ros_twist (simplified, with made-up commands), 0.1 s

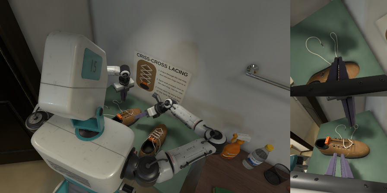R 434 -47 123, -9 70 -70, 88 -28 -39, 15. L 536 110 127, 7 8 -99, 82 -57 1, 4. Base. Camera -180 -269 924, 70 21 -68, 37 -92 9

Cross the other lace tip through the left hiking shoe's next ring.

right_twist: {linear: {x: 0.000, y: 0.000, z: 0.000}, angular: {x: 0.00, y: 0.00, z: 0.00}}
right_gripper: {position: 0.015}
left_twist: {linear: {x: -0.120, y: -0.151, z: -0.010}, angular: {x: 0.20, y: -0.09, z: -0.21}}
left_gripper: {position: 0.000}
cmd_vel: {linear: {x: 0.000, y: 0.000}, angular: {z: 0.00}}
